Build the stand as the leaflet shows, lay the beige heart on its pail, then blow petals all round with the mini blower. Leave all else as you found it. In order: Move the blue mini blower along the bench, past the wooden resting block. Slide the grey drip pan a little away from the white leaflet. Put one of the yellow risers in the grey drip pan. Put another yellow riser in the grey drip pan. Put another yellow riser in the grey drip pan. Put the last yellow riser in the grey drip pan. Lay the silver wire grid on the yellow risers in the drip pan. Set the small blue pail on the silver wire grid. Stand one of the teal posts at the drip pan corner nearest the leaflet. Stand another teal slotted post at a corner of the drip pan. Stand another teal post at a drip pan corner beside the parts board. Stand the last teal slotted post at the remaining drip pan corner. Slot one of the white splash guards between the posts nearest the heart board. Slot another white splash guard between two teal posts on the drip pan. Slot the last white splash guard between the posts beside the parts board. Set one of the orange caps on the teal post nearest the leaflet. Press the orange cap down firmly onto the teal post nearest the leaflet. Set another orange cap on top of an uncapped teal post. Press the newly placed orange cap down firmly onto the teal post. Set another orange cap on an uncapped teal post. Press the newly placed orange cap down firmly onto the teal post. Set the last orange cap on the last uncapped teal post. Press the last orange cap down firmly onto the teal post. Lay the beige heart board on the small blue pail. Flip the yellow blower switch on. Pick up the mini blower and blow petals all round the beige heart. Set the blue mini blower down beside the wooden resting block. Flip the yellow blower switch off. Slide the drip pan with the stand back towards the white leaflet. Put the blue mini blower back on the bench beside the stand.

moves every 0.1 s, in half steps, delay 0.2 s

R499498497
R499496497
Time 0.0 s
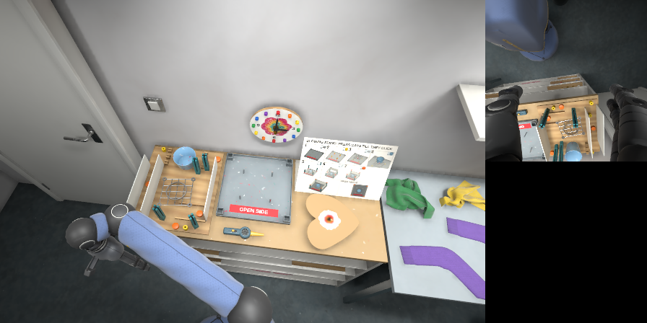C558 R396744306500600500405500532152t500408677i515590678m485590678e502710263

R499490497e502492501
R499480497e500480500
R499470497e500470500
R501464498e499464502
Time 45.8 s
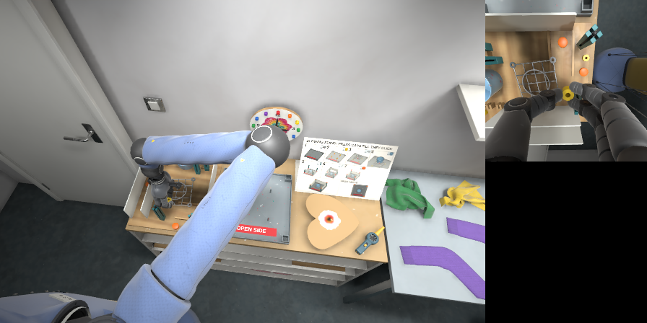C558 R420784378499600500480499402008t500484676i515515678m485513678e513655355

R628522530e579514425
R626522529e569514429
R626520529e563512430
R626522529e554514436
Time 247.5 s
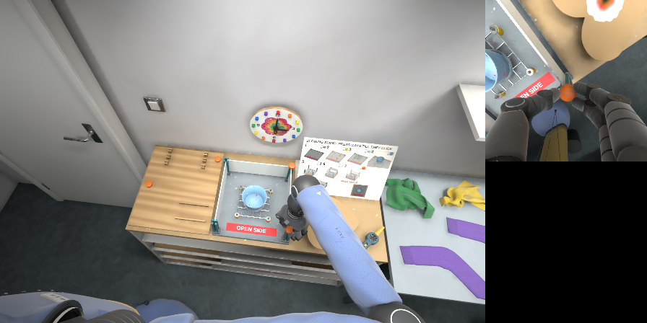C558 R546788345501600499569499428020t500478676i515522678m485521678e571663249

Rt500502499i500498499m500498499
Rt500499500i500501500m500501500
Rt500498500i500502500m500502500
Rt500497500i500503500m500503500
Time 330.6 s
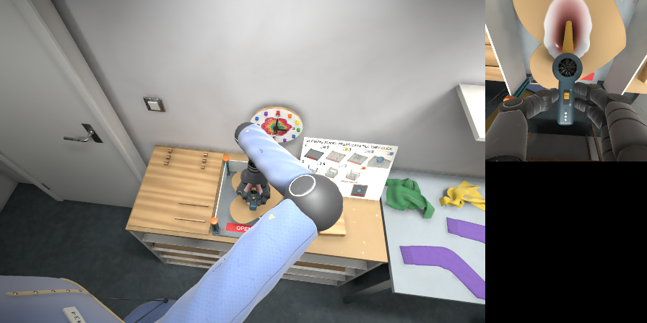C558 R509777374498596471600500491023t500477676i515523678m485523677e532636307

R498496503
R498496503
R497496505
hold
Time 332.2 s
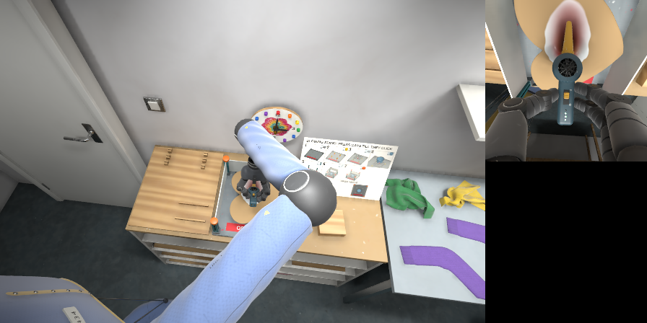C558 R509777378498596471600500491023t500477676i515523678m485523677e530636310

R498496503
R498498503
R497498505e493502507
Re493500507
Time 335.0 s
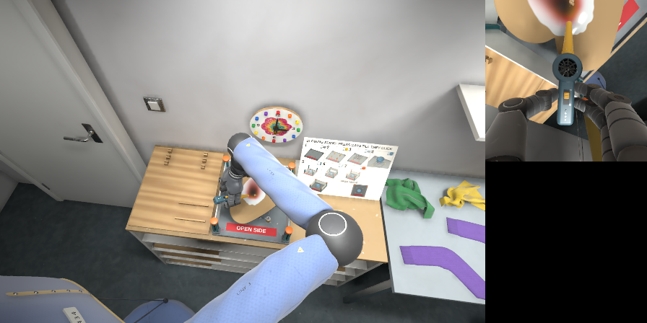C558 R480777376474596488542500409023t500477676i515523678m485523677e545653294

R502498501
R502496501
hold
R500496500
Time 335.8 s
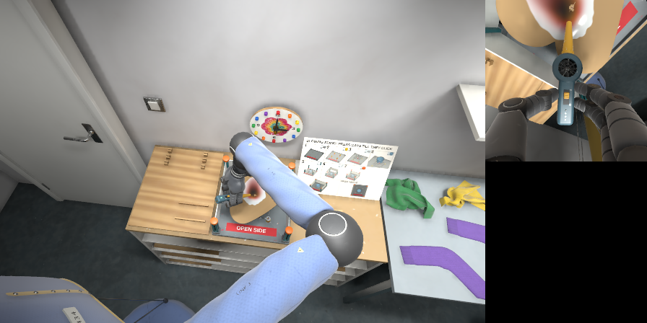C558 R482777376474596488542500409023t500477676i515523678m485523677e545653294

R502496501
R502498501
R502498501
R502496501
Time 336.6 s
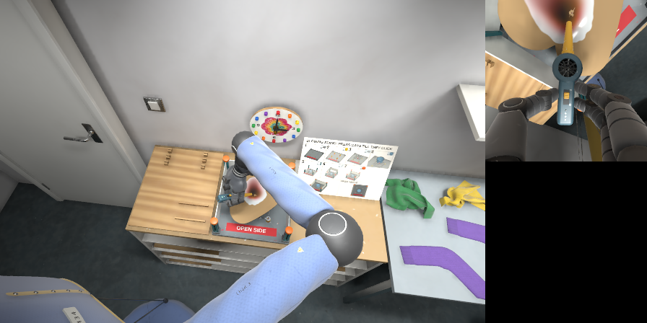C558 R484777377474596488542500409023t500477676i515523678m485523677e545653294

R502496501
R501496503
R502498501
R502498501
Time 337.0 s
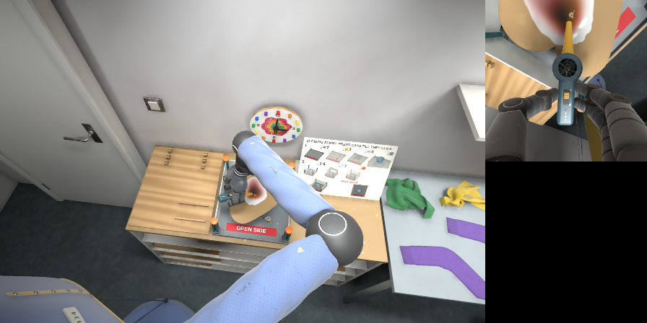C558 R484777378474596488542500409023t500477676i515523678m485523677e545653294

R502496501
hold
R500496500
R502498501
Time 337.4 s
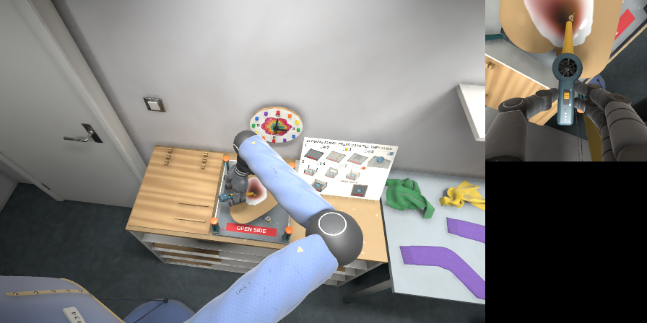C558 R485777378474596488542500409023t500477676i515523678m485523677e545653294

R502498501
R501498503
R501496503
R502496501
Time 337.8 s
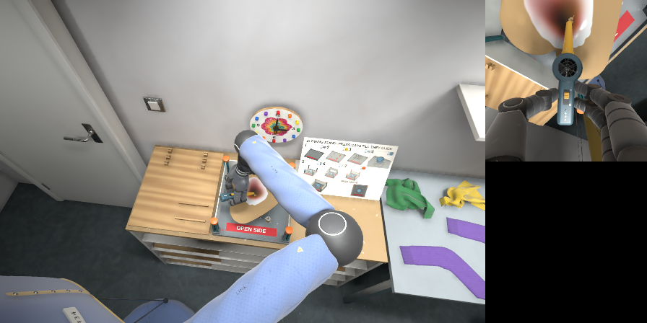C558 R486777379474596488542500409023t500477676i515523678m485523677e545653294

R502496501
R502496501
R502498501
R500498500
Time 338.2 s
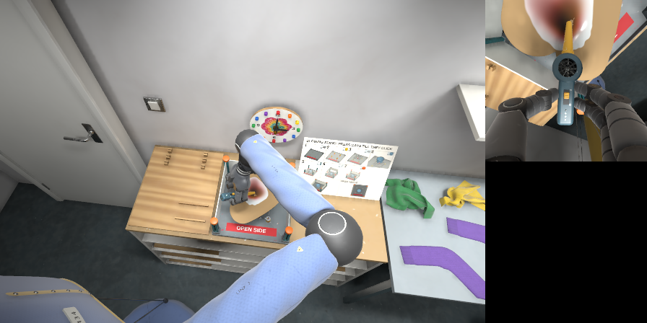C558 R487777379474596488542500409023t500477676i515523678m485523677e545653294

R500496500
R502496501
hold
hold
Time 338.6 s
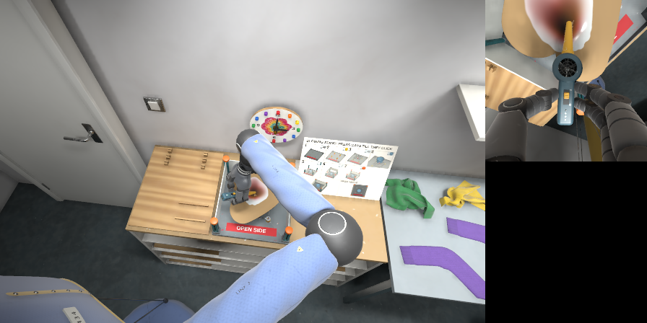C558 R488777380474596488542500409023t500477676i515523678m485523677e545653294

R497496501
hold
hold
hold
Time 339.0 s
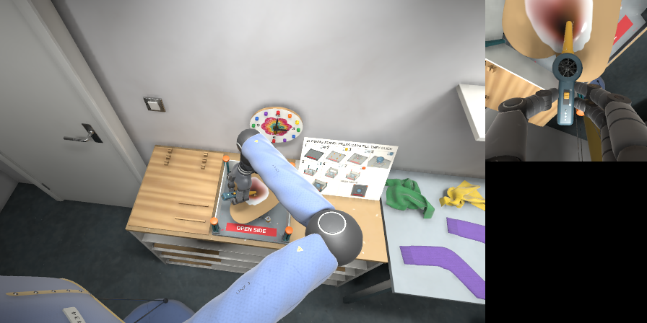C558 R488777380474596488542500409023t500477676i515523678m485523677e545653295

hold
R498498499
R500498500
R502496501
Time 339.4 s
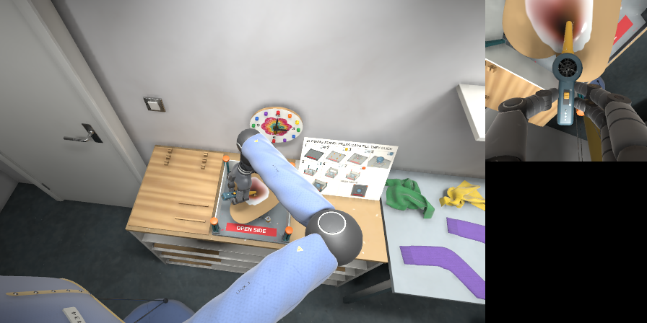C558 R488777380474596488542500409023t500477676i515523678m485523677e545653295

R502496501
R502496501
R502498501
R502498501
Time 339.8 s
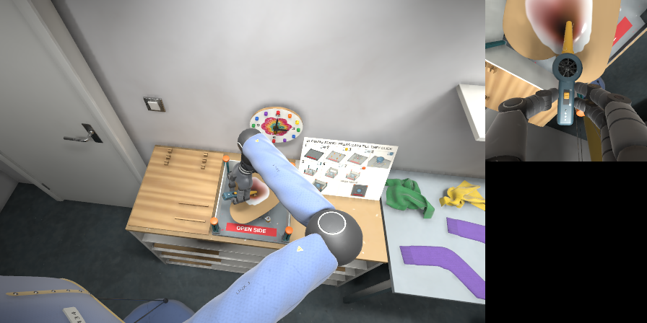C558 R489777380474596488542500409023t500477676i515523678m485523677e545653295

R502496501
R502496501
R502496501
hold
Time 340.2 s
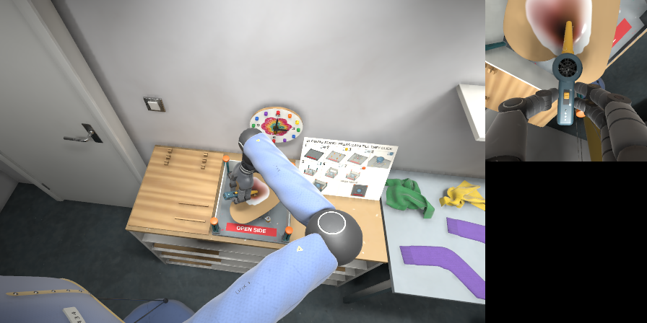C558 R490777381474596488542500409023t500477676i515523678m485523677e545653295

R501496503
R501498503
R502498501
hold
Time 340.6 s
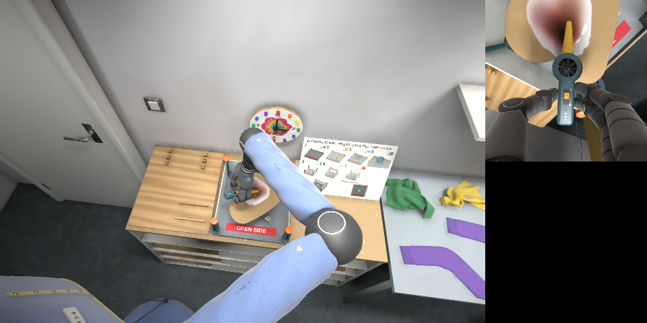C558 R491777381474596488542500409023t500477676i515523678m485523677e545652295

R502496501
R502496501
R502496501
R502496501
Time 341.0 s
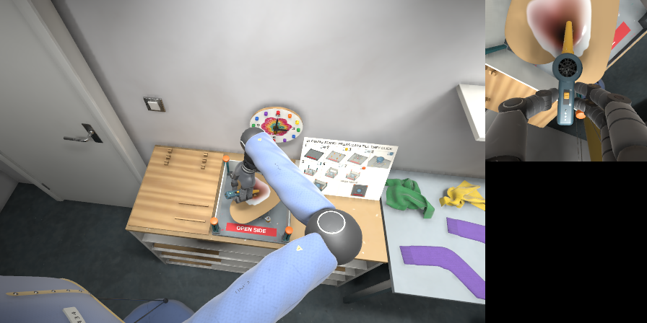C558 R492777381474596488542500409023t500477676i515523678m485523677e545653295

R502496501
Rt500529488
R502498501
hold
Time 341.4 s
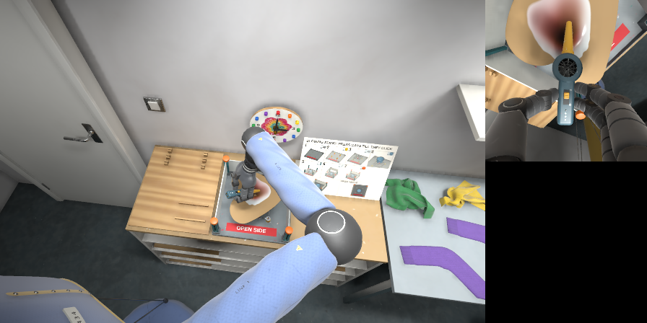C558 R493777382474596488542500409023t500477676i515523678m485523677e545652295

R501496503
R501496503
R502496501
hold
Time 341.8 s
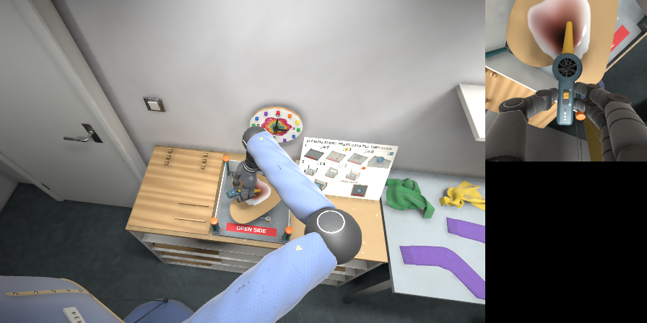C558 R494777383474596488542500409023t500476676i515522678m485522677e545652295

R500496500
R502496501
R502496501
R502498501
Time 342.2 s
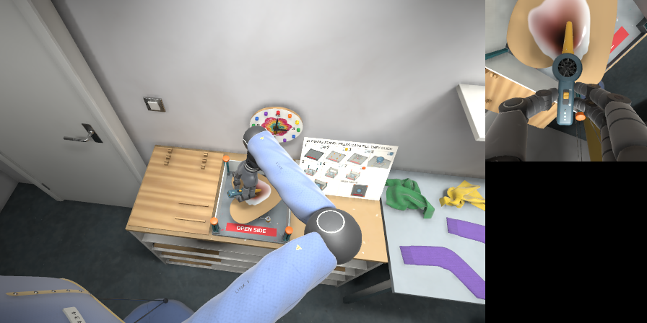C558 R495777383474596488542500409023t500476676i515522678m485522677e545652295

R502498501
hold
R502496501
hold
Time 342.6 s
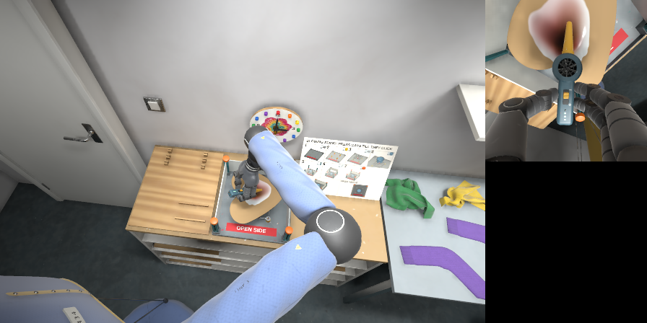C558 R496777383474596488542500409023t500476676i515522678m485522677e544652295

R502496501
R502496501
R501496503
R501496503
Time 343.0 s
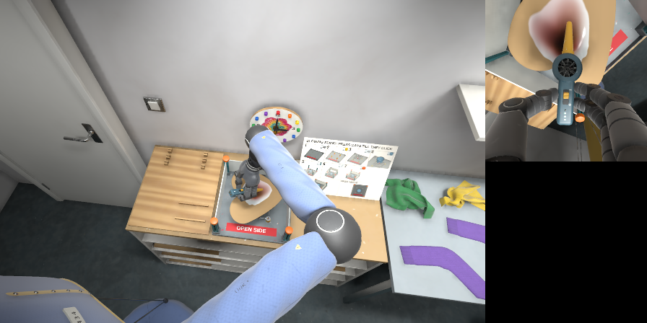C558 R497777384474596488542500409023t500476676i515522678m485522677e544652295

R500498500
R500498500
R502496501
R502496501
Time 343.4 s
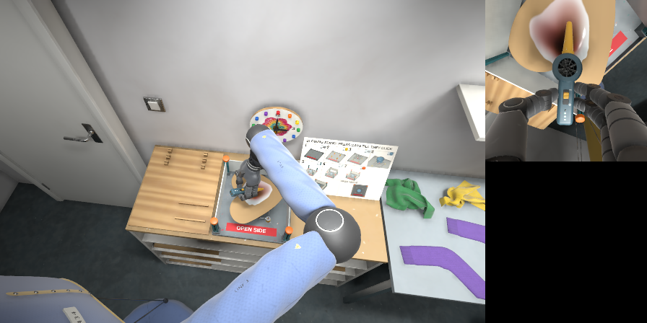C558 R497777384474596488542500409023t500476676i515522678m485522677e544652296

R502496501
hold
R502496501
R502498501
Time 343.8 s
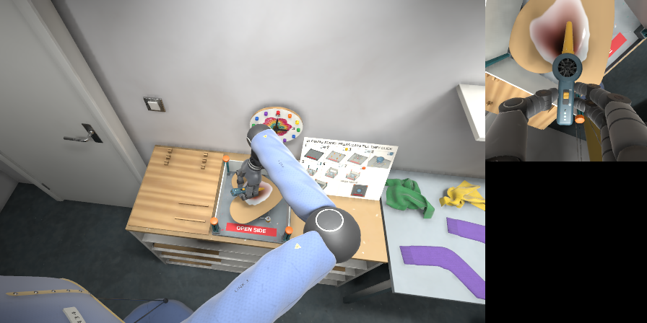C558 R498777384474596488542500409023t500476676i515522678m485522677e544652296

R502498501
R502496501
R502496501
R502496501
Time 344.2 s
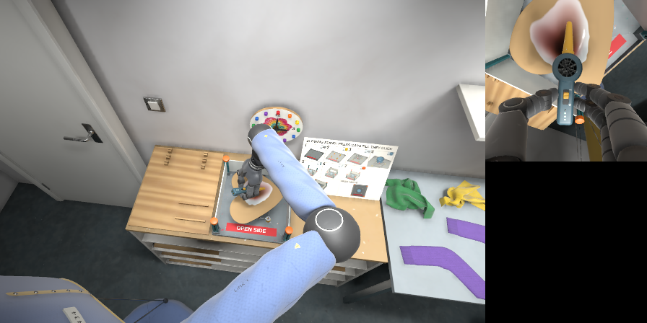C558 R499777385474596488542500409023t500476676i515522678m485522677e544652296

hold
R500496500
R502498501
hold
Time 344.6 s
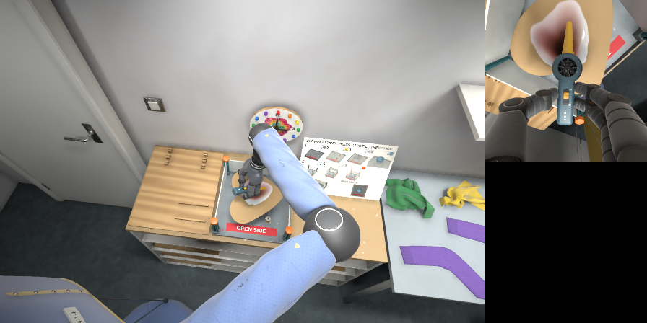C558 R500777385474596488542500409023t500476676i515522678m485522677e544652296

hold
hold
hold
R485488504500512500500
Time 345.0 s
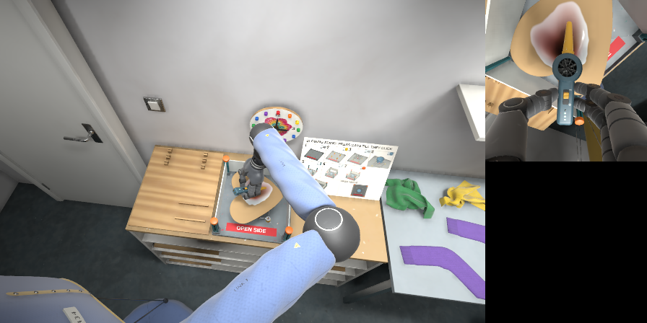C558 R501777386474596488542500409023t500476676i515522678m485522677e544652296

R469480510500528500500e503506495
R454472517500542500500
R445468523500554500500
R443472533500562500500
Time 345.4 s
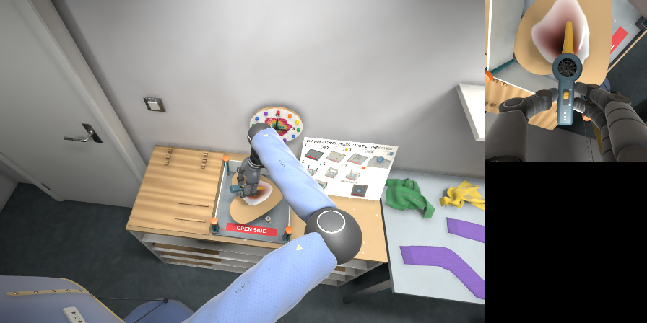C558 R497775387473596491532500405023t500476676i515522678m485522677e545652295

R449482542500566500500
R462496554500566500500
R472508561500564500500
R478514560502558501500
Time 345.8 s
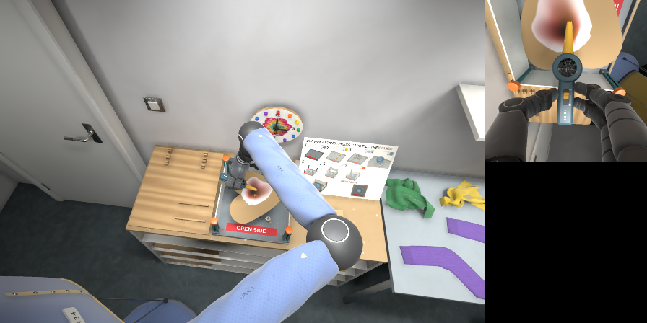C558 R485770396472596505482500402023t500476676i515522678m485522677e546657293

R483516552503548499500t500530486m500476489
R490520532501530498500e487524518
R494522513500512500500e490516510
R498514503e499512502
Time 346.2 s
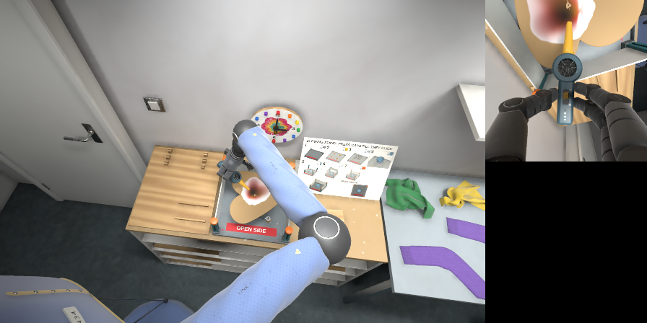C558 R482774408476596515445500417023t500476676i515522678m485522677e544666297

R501502498503502499500
hold
R501490498
R501498496
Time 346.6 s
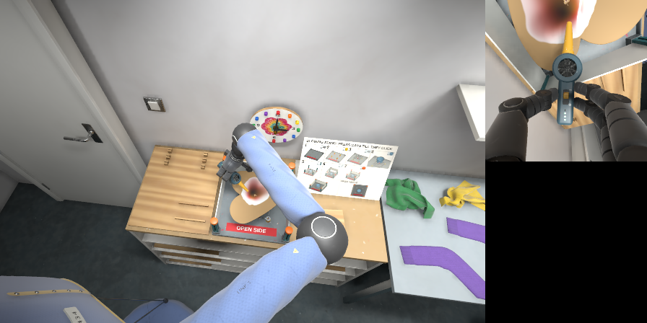C558 R482777409476596517442500419023t500476676i515522678m485523677e543668298

R501498496
R501496496
R502496497
hold
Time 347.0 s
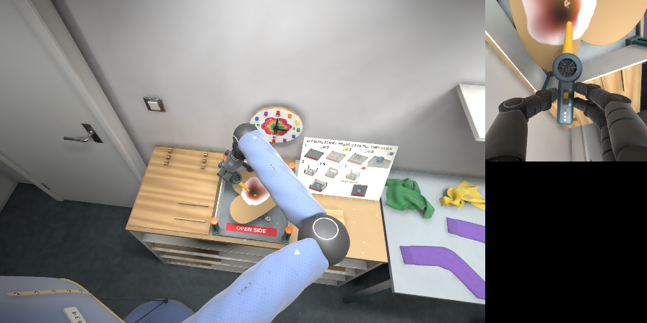C558 R483777409476596517442500419023t500476676i515522678m485523677e544667297

R499498497
R501496496
R502496497
R502496497
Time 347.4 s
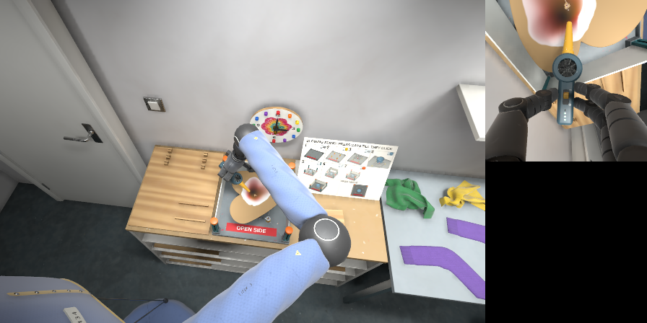C558 R484777408476596517442500419023t500476676i515522678m485523677e544667297

R501498496
R499498497
R499496497
R501496496
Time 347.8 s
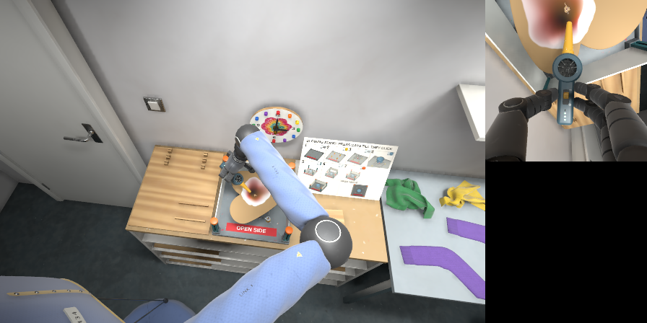C558 R485777407476596517442500419023t500476676i515522678m485523677e545667296

R502496497
hold
R499496497
R501498496
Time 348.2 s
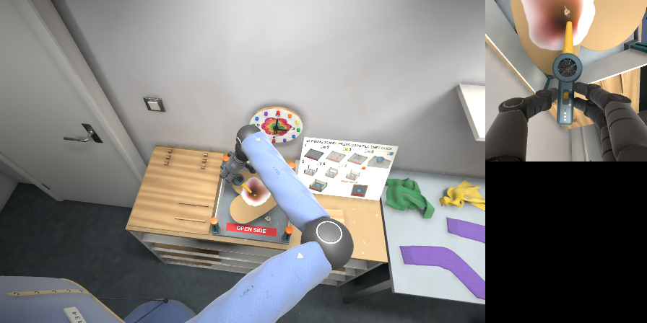C558 R486777407476596517442500419023t500476676i515522678m485522677e545667295

hold
R499496497
R502496497
R502496497
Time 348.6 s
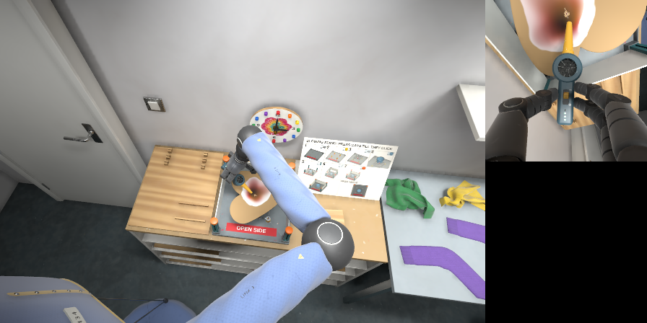C558 R486777406476596517442500419023t500476676i515522678m485523677e546667295

R501496496
R499496497
R501498498
R502498497
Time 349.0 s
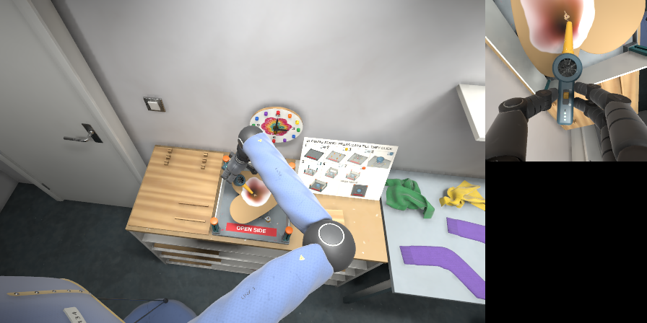C558 R487777406476596517442500419023t500476676i515522678m485523677e546667294

R501496496
R501496496
hold
R501498496
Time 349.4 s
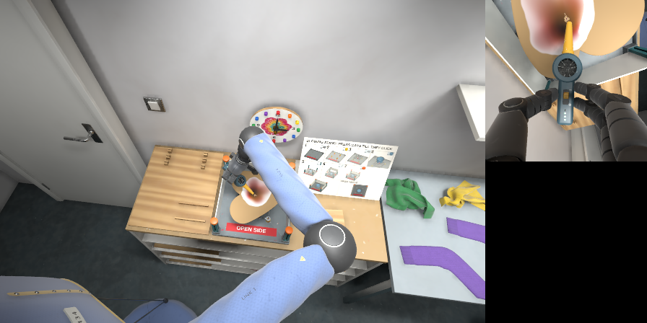C558 R488777405476596517442500419023t500476676i515522678m485523677e546667293

R502496497
R502496497
hold
R499498497
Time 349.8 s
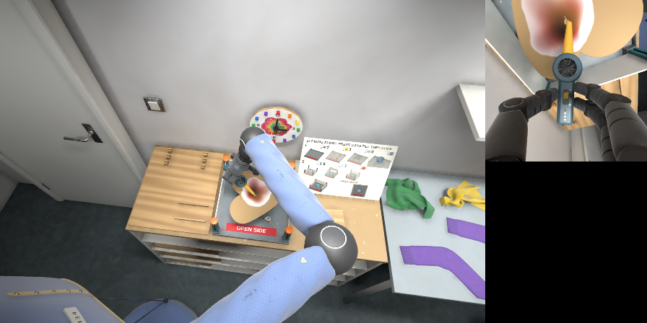C558 R489777405476596517442500419023t500476676i515522678m485523677e547667292

R501496496
R501496496
R499496497
hold
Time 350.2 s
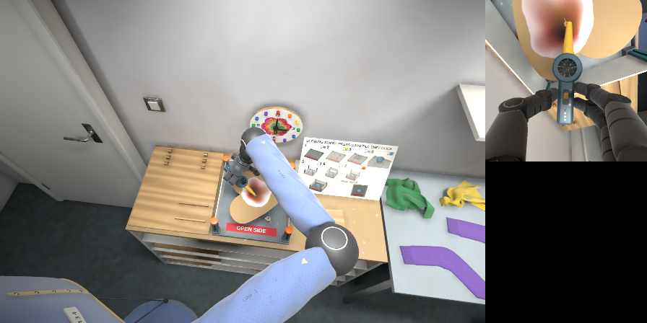C558 R490777404476596517442500419023t500476676i515522678m485522677e547667292

hold
hold
hold
R499496497
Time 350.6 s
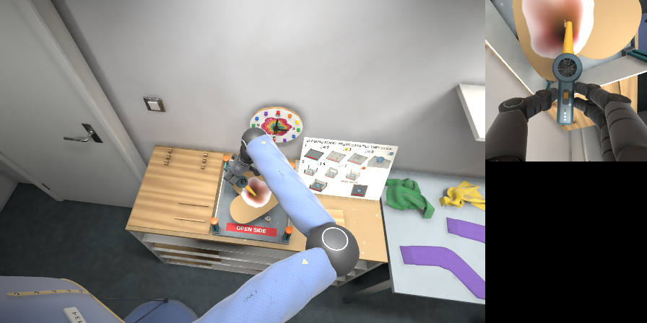C558 R490777404476596517442500419023t500476676i515522678m485523677e548667291

R502496497
R502498497
R499498497
R499496497
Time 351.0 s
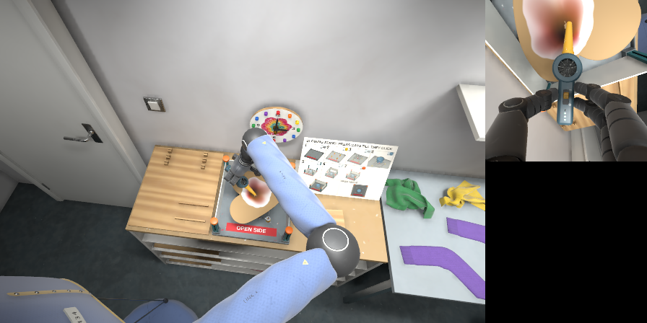C558 R490777404476596517442500419023t500476676i515522678m485523677e548667291

R501496496
R501496496
R502496497
hold
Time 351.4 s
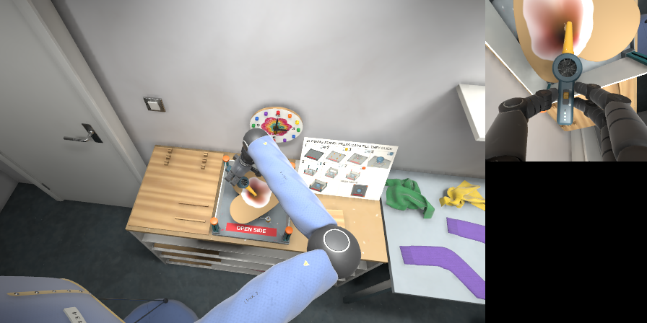C558 R491777403476596517442500419023t500476676i515522678m485523677e548667290

R499498497
R501498496
hold
R502496497
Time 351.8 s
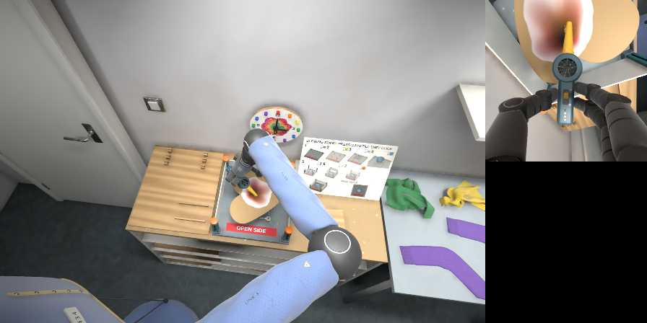C558 R492777403476596517442500419023t500476676i515522678m485523677e549667290

R502496497
R501496496t500531486m500477490
R499496497
R499496497
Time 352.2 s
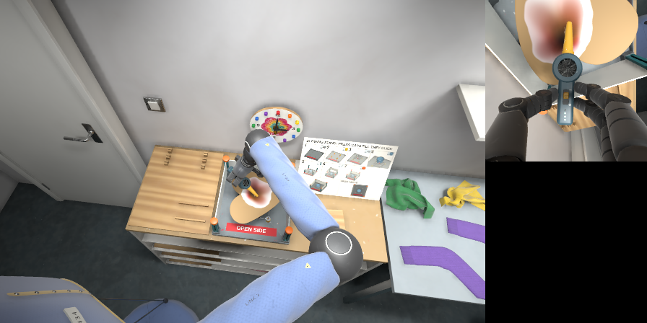C558 R493777402476596517442500419023t500476676i515522678m485523677e549667289

R501498496
R501498496
R499496497
R501496498
